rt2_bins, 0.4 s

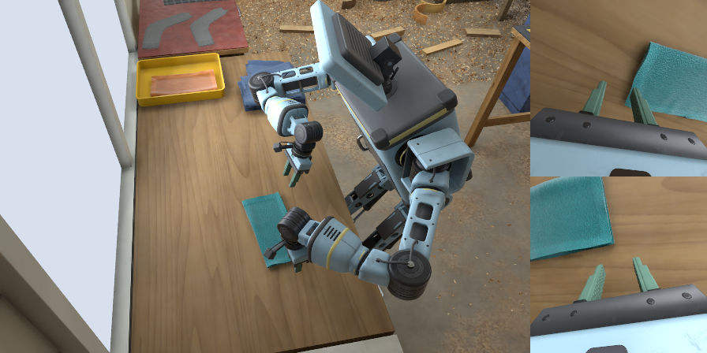R 375 -37 65, 28 2 -96, 6 -100 0, 47. L 466 279 53, -7 -1 -100, 6 -100 1, 42. Base. Camera 741 886 1198, -19 -63 -75, -96 29 0

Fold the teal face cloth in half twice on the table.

0 128 128 128 128 128 128 145 129 127 134 128 130 128 158 128 128 128
